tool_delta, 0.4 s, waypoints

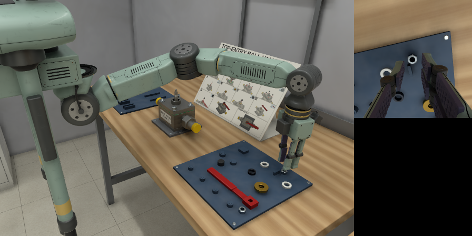R 319 482 670, 0 100 1, 31 1 -95, 27. Base. Camera 534, 0 46 89, 100 0 0

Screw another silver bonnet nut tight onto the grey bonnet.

R504498530499500500500 B500500500
